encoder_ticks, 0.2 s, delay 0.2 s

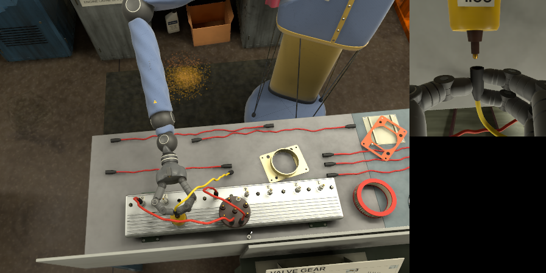R joints 70 56 -98 91 25 -4 -8, 1035 -285 231, 87 49 -2, -49 87 7, 9, tips 0 -17 157, 15 14 160, -15 14 159. Torso joints 762. Base. Camera 1197 -87 1350, -38 -17 -91, -35 94 -3
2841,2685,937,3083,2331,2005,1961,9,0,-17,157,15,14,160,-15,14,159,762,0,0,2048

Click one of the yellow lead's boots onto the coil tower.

2842,2685,937,3084,2330,2004,1962,0,0,3,144,15,-5,149,-15,-4,149,762,0,0,2048
